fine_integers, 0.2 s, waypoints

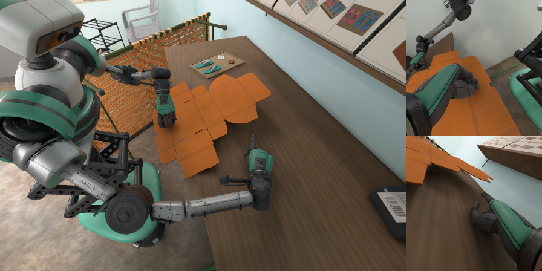R 676 -262 780, 23 42 -88, 41 78 48, 0, tips 39 83 86, 27 144 97, 6 40 64, -9 38 58, -21 38 54. L 363 12 798, -15 -10 -98, -3 100 -9, 0, tips 14 -60 118, 22 -49 123, 4 -47 123, -13 -50 121, -27 -53 109. Base. Camera 428 -594 1369, 12 65 -75, 97 -24 -4
67634,-26204,78008,7094,28431,7178,0,3913,8326,8585,2679,14384,9656,562,4017,6424,-948,3818,5825,-2107,3798,5432,36308,1175,79845,325,-29900,1438,0,1414,-5995,11757,2234,-4948,12328,375,-4664,12314,-1283,-4995,12146,-2733,-5310,10902,0,0,0

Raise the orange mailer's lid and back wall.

67637,-26206,78012,7095,28431,7181,0,3968,8278,8536,2677,14383,9657,564,4025,6426,-958,3815,5833,-2067,3758,5496,36334,1165,79267,328,-29888,1430,18,1952,-8042,10314,1917,-3413,11537,507,-4017,11980,-1281,-5126,12179,-2725,-5306,10903,-15,-8,-3
